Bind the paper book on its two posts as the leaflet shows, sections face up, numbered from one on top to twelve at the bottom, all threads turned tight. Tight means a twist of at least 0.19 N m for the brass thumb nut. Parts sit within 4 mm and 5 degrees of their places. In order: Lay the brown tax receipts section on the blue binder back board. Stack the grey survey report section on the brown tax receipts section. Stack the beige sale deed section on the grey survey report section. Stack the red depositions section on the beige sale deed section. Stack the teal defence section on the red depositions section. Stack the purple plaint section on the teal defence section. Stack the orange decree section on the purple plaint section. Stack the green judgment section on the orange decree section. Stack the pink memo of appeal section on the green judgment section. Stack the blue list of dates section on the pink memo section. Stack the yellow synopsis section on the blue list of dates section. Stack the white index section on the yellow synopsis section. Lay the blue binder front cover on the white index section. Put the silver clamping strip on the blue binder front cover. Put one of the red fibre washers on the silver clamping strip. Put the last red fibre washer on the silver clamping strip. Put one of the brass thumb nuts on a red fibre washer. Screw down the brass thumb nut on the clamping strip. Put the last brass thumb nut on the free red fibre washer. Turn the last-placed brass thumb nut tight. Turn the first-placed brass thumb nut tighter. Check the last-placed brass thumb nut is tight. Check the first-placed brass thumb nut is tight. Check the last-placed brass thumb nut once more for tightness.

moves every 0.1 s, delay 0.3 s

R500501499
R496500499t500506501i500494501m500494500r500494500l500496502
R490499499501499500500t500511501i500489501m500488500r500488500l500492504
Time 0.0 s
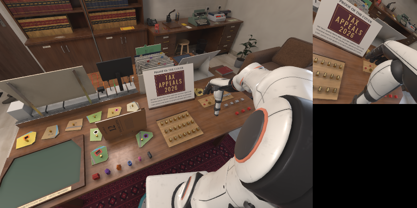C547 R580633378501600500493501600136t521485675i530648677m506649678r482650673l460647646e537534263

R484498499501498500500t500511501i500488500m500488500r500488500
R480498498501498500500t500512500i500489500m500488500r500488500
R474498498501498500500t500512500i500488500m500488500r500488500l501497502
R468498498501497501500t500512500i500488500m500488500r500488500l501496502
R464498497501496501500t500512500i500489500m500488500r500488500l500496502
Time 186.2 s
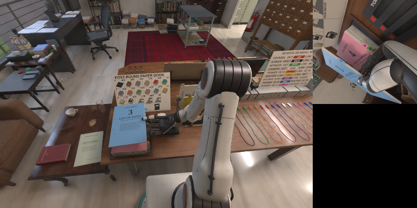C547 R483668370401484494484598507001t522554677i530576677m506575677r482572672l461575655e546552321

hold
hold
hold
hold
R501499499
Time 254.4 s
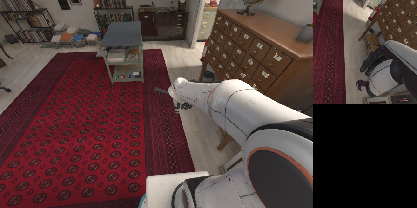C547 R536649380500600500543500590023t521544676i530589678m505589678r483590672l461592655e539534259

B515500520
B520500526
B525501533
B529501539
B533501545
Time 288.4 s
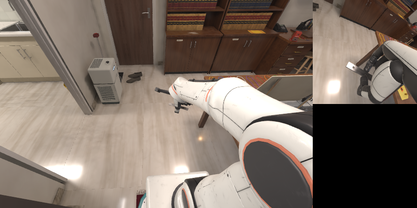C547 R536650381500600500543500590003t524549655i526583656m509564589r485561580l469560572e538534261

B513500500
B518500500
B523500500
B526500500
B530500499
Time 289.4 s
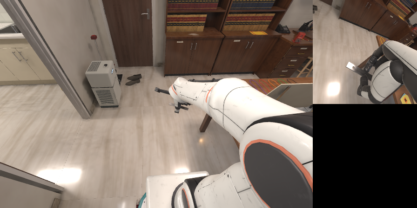C548 R536650380500600500543500590003t524549655i526583656m509564589r485561580l469560572e538533255

B551500499
B555500499
B559500499
B561500499
B562500499
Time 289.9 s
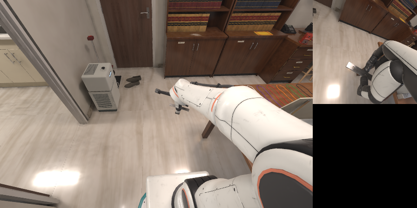C548 R537649375500600500543500590003t524549655i526583656m509564589r485561580l469560572e540533245

B565500499
B567500498
B569500498
B570500499
B571500499
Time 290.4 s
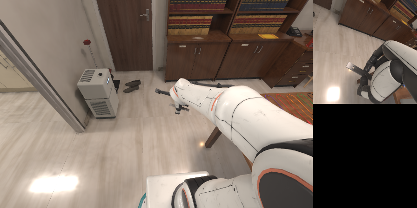C548 R537649375500600500543500590003t524549655i526583656m509564589r485561580l469560572e540533245

B572500499
B572500499
B573500499
B576499499
B575499498
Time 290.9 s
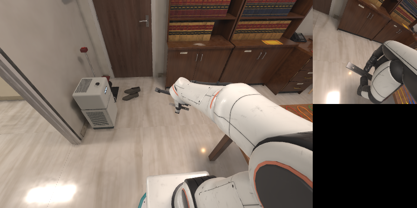C547 R537647380500600501543499590003t524549655i526583656m509564589r485561580l469560572e539533254

B574500498
B574500499
Rt502506497 B575500499
B574500499
B572500499
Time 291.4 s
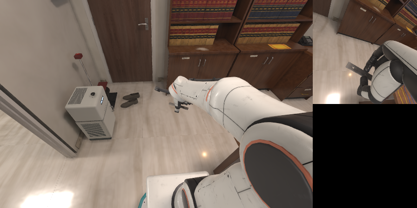C547 R536649382500600500543500590003t524549655i526583656m509564589r485561580l469560572e539532257

B570500499
B569500499
B568500499
B565500498
B563500498
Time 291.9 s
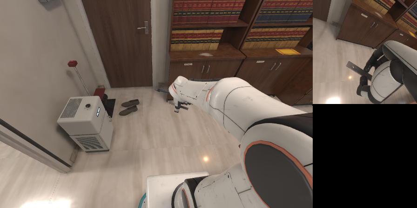C547 R536648382500600500543500590003t525549654i526583656m509564589r485561580l469560572e539532257

B561500499
B558500499
B555500499
B552500499
B549500499
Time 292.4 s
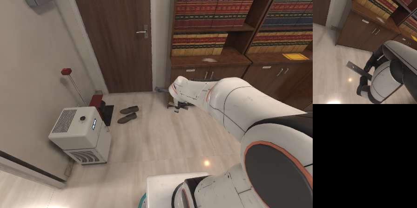C547 R537648381500600500543500590003t525549654i526583656m509564589r485561580l469560572e539532257

B545500500
B542500500
B539500499
B535500499
B530500500
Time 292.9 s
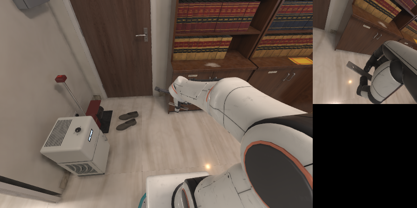C547 R536649381500600500543500590003t525549654i526583656m509564589r485561580l469560572e539532258

B526500500
B522500499
B518500499
B515500500
B510500500
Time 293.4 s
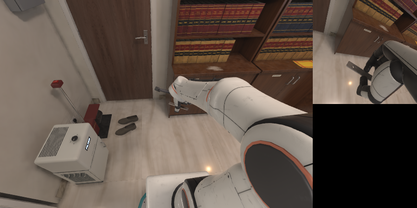C547 R537649381500600500543500590003t525549654i526583656m509564589r485561580l469560572e539532259

B505500500
B502500499
B504500495
B508500489
B513500482
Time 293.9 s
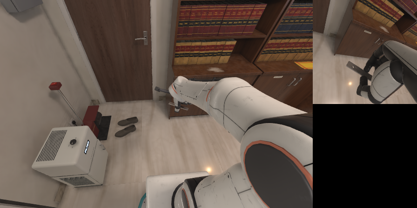C547 R537649381500600500543500590003t525549654i526583656m509564589r485561580l469560572e539532261

B518499476
B523499469
B527499463
Rt499506497 B531499456
B535499451
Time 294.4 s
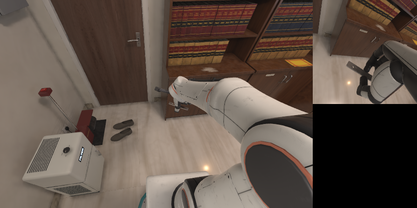C547 R537648382500600500543500590003t525549654i526583656m509564589r485561580l469560572e539532260

B539498446
B542497441
B545497436
B548497433
B551497428
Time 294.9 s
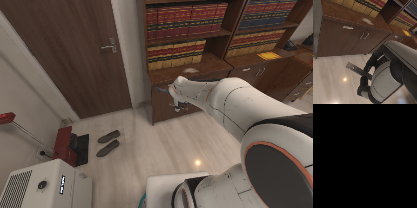C547 R537648382500600500543500590003t524549654i526583656m509564589r485561580l469560572e539532258

B553496425
B556496422
B558496420
B559496417
B558495417
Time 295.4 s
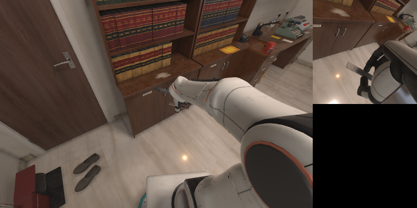C547 R537648382500600500543500590003t524549654i526583656m509564589r485561580l469560572e539532258

B559495417
B560496416
B559496417
B559495417
B557495420
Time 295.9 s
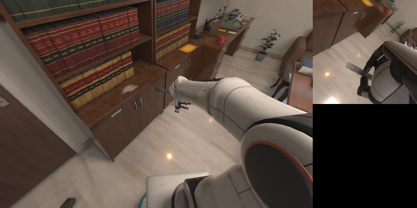C547 R537648382500600500543500590003t524549654i526583656m509564589r485561580l469560572e539532258

Rt501506498i501493497 B556496421
B554497424
B553497426
B551497429
B547497435
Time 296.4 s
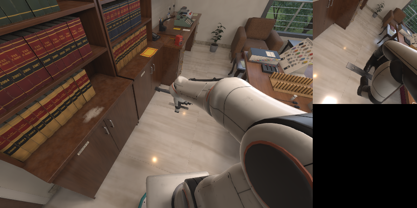C547 R537648381500600500543500590003t524549654i526583656m509564589r485561580l469560572e539532258

B544497438
B540497444
B536498449
B533499454
B529499460
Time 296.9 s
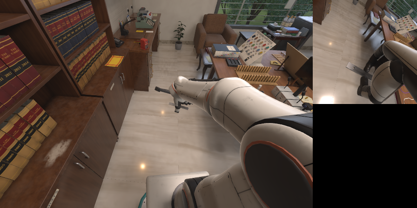C547 R537649381500600500543500590003t524549654i526583656m509564589r485561580l469560572e539532258

B524499466
B519500472
B515500478
B511500485
B506500492
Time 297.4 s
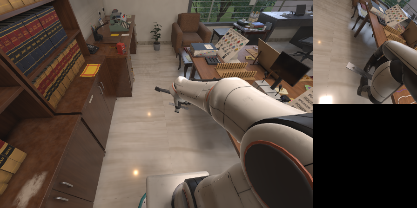C547 R537649381500600500543500590003t524549654i526583656m509564589r485561580l469560572e539532259

B503500497
B505500500
B510500500
B515500500
B521500500
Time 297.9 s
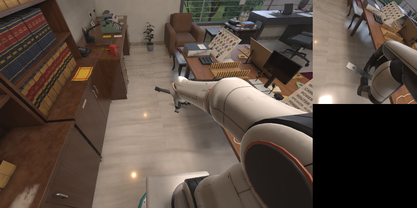C547 R536648382500600500543500590003t524549654i526583656m509564589r485561580l469560572e539532261

B526500500
B531500500
B536500500
B541500500
B546500500
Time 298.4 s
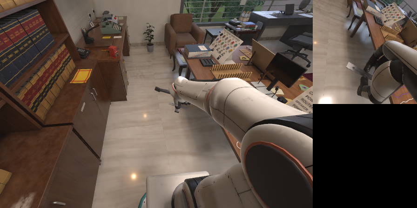C547 R536648382500600500543500590003t524549654i526583656m509564589r485561580l469560572e539532259

B550500499
B553500499
B557500500
B561500500
Rt502506498 B564500499
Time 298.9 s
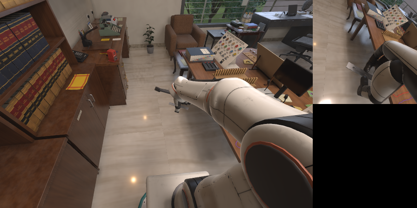C547 R537648381500600500543500590003t524549654i526583656m509564589r485561580l469560572e539532258

B566500499
B568500500
B570500500
B572500499
B572500499
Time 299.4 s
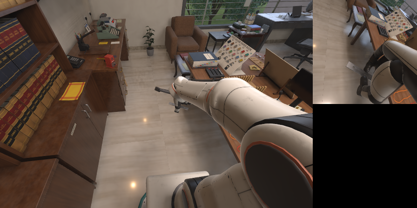C547 R536648382500600500543500590003t525549654i526583656m509564589r485561580l469560572e539532257

B573500499
B573500500
B572500500
B571500499
B571500499
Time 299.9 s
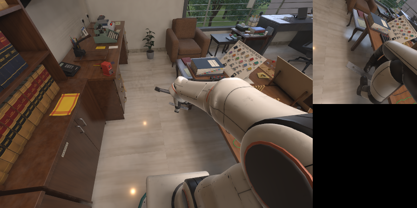C547 R537648381500600500543500590003t525549654i526583656m509564589r485561580l469560572e539532257

B570500500
B569500500
B565500499
B563500499
B559500499
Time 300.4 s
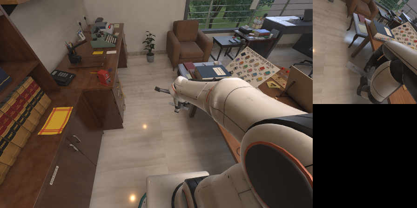C547 R537649381500600500543500590003t525549654i526583656m509564589r485561580l469560572e539532257

B557500500
B552500500
B549499500
B545499499
B540500499
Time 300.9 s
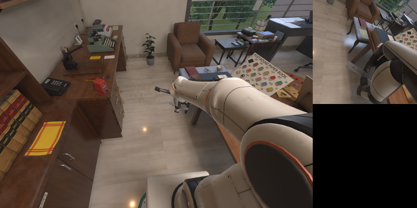C547 R537649381500600500543500590003t525549654i526583656m509564589r485561580l469560572e539532258

B536501500
B531500500
B525500500
B519500500
B514500500
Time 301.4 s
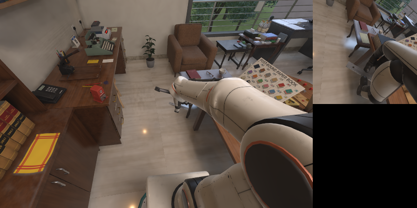C547 R537649381500600500543500590003t525549654i526583656m509564589r485561580l469560572e539532259

B509500500
hold
B502501496
B505503490
B510506484
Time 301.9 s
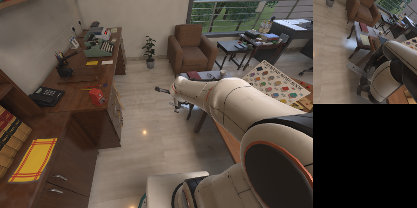C547 R536649381500600500543500590003t525549654i526583656m509564589r485561580l469560572e539532260

B513509477
B517511470
B521513464
B524515459
B527516452
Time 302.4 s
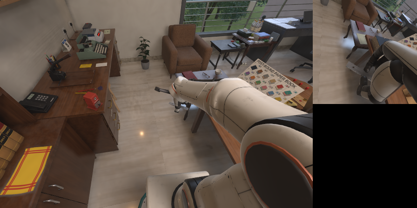C547 R536648382500600500543500590003t525549654i526583656m509564589r485561580l469560572e539532260

B531518447
B534520441
B536521438
B539522433
B542524429
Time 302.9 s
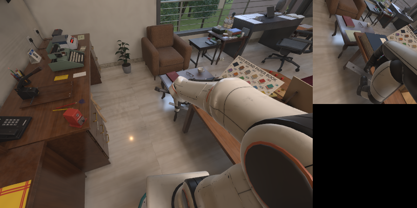C547 R536648382500600500543500590003t525549654i526583656m509564589r485561580l469560572e540532259

B544525425
B545525423
B547526420
B548527418
B548527418
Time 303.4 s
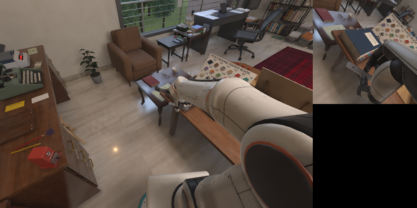C547 R537648382500600500543500590003t525549654i526583656m509564589r485561580l469560572e540532259

B550528415
B549527416
B549527417
B549527417
B548527418
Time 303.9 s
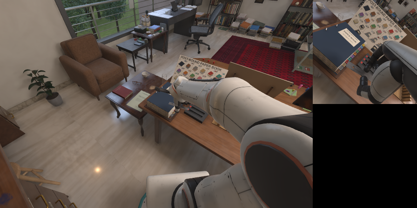C547 R537648382500600500543500590003t525549654i526583656m509564589r485561580l469560572e540532258

B546526421
B544525425
B543524427
B540523431
B538522435
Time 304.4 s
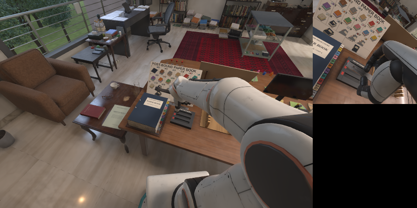C547 R537648382500600500543500590003t525549654i526583656m509564589r485561580l469560572e540532259

B535520439
B532519444
B530518449
B526516455
B523514460
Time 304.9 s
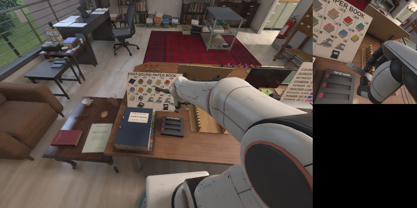C547 R537648381500600500543500590003t525549654i526583656m509564589r485561580l469560572e540532259

B519511466
B515509473
B511507480
B508505487
B504503493
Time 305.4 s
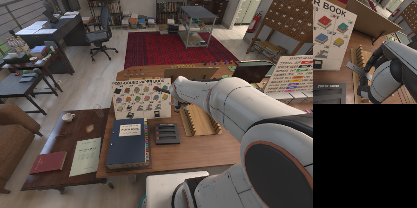C547 R537649381500600500543500590003t525549654i526583656m509564589r485561580l469560572e539532260

hold
hold
hold
hold
R491497497
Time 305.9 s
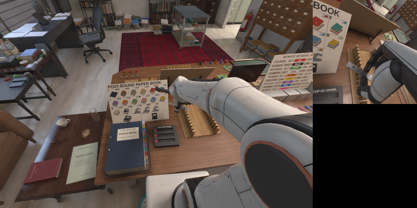C547 R537648382500600500543500590003t525549654i526583656m509564589r485561580l469560572e539532261

R479495494
R463495488
R450497483t499506498
R445502479499501500500
R445506477499504501500
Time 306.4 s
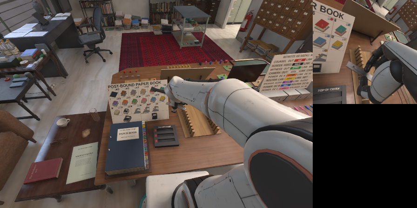C547 R530647380500600500544500590003t525549654i526583656m509564589r485561580l469560572e539532260

R447510476499511501500
R447513475498518501500
R448515475498522501500
R448516474498523501500
R448516474498523501500
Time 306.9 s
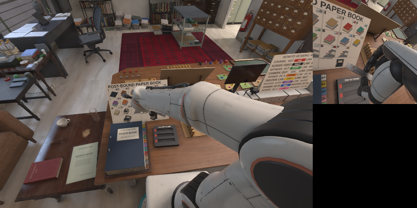C547 R500649368501600502554498584003t523548655i526583656m509564589r485561580l469560572e539532263

R448516474498524502500
R449516474498524502500
R449516474497523501500t502506498
R449517475497523501500
R449518475498523502500
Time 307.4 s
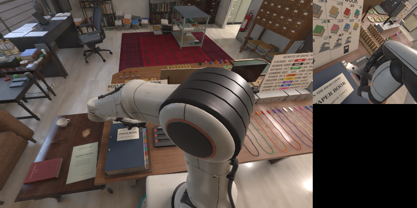C547 R472657354501600502586498551003t523548655i526583656m509564589r485561580l469560572e518536280

R451522476498518502500
R454526477498512502500
R464528483498506502500
R476527489
R488519495499500502500
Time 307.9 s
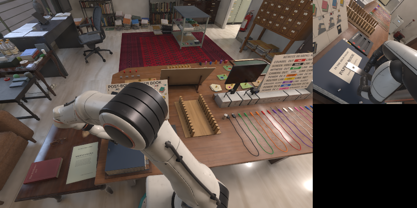C547 R444668341502600501599498515003t524548655i526582656m509564589r485561580l469560572e492549289

R496510498
hold
hold
hold
hold
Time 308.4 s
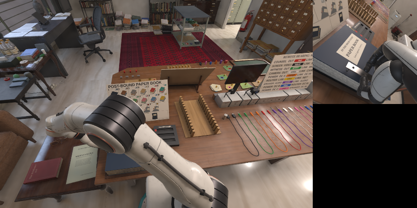C547 R435678337501600500599499511003t524548655i526582656m509564589r485561580l469560572e481558291

hold
hold
R501498500
hold
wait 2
R500501502500501500500
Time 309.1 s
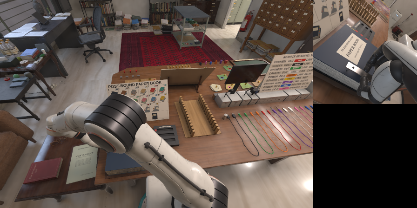C547 R435678337500600500599500512003t524548655i526582656m509564589r485561580l469560572e481558291

R498503505500503500500
R499504504
R501503501
R501503499
R501504499
R501503500
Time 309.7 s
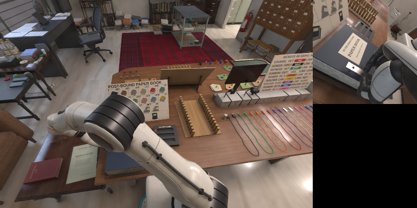C547 R434679338501600500600499509003t524548655i526582656m509564589r485561580l469560572e480560293

R501500500500500501500
hold
hold
R501502500
R501504500
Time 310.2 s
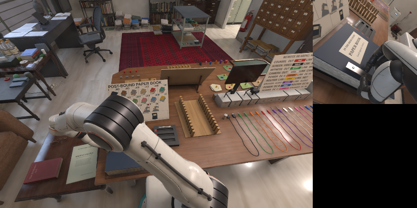C547 R434681338500600500600500509003t524548655i526582656m509564589r485561580l469560572e480560293

R501505499
R501505499t501505498i501496498
Rt500502499i500498499
Rt500499500i500501500
Rt500498500i500501500
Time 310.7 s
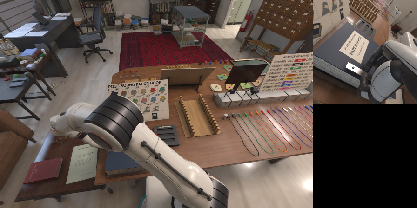C547 R434683338500600500600500509003t524548655i526582656m509564589r485561580l469560572e479561293

Rt500498500i500502500
Rt500498500i500502500
Rt500497500i499503500
Rt500498500i499503500m500499505r500498503l500499502
Rm500499508r500499505l501497507
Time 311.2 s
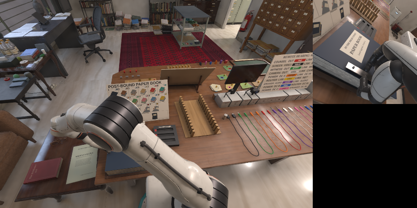C547 R434683338500600500600500509007t524546655i525585656m509564589r485561580l469560572e479561293

Rm500499508r501496507l501498504
R501498500i500501500m500500509r500498508l501498507
R501494500t500501500m500499507r500499507l501499506
R501486500m500499505r500501505l501499506
R504474501m500500503r500500503l501500502
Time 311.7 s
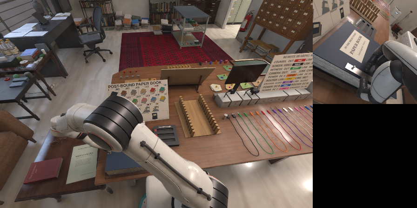C547 R434683338500600500600500509010t524544655i525588656m509563596r486558585l469557578e479561293

R509464503500499500500t500499500m500500502l501500501
R521458508500494500500
R534459512500489499500m500500501
R545467517501484499500
R550478520501481499500i500501500
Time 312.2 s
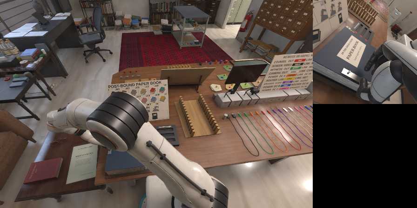C547 R436673339499600500600501510010t524544655i525589656m509562604r486557593l470556584e484556292

R554486521500479499500
R557491522501479499500
R557493522501479499500
R556494521501480498500
R556494522502480498500
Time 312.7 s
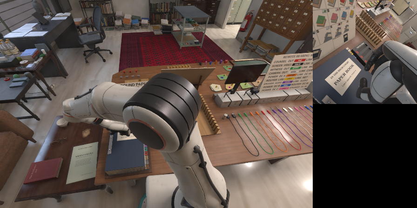C547 R459658349499600499592502540011t524543655i525590656m509562605r486557593l470556584e507540284

R556494522502480499500
R556494521501479499500
R556494521502480499500
R556494522502482499500
R556493522502484499500
